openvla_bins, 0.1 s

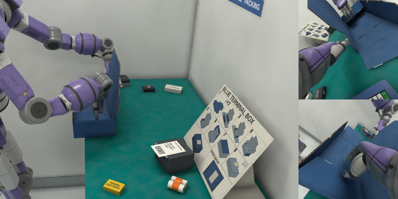R -238 66 1529, -5 91 40, -23 -40 89, 35, tips 16 22 124, 21 72 125, 4 72 125, -12 73 121. L -204 -74 1851, 6 90 43, -32 -39 86, 29, tips 56 -104 74, 27 -143 97, 4 -153 102, -18 -145 98. Base. Camera 1646, 6 -89 -45

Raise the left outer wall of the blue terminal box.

127 135 135 128 128 128 95 128 128 128 128 128 128 128 128 128 128 128 128 127 132 130 130 130 130 79 128 128 128 128 128 128 128 128 128 128 128 128 128 128 128
